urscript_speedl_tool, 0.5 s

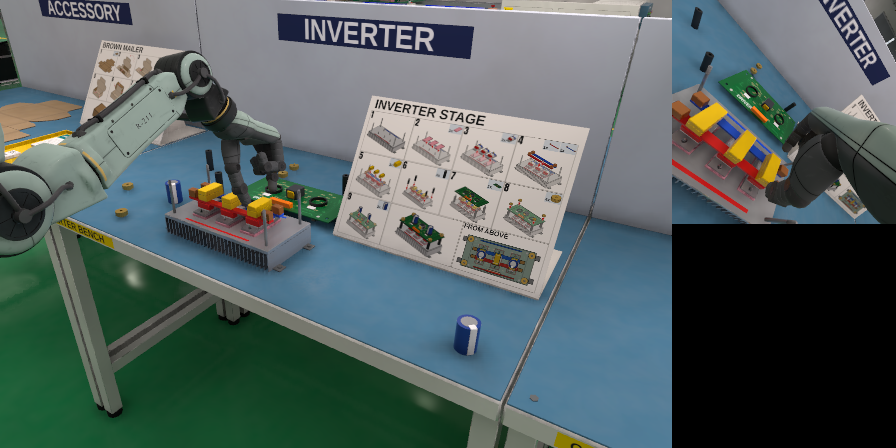R -147 392 890, 17 98 -11, 55 0 83, 37, tips 20 17 149, 20 94 150, 8 53 84, -13 50 75. Base. Camera 517, 0 46 89, 100 0 0

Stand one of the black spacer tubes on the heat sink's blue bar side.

speedl(in_tool([0.021, 0.012, -0.017, 0.00, 0.02, 0.00]), a=5)
rq_move(191)
set_thumb([-0.001, 0.010, 0.000])
set_index([0.000, -0.012, 0.000])
set_middle([0.001, -0.002, 0.004])
set_ring([0.000, -0.003, 0.005])
set_base([0.000, 0.000, 0.000])
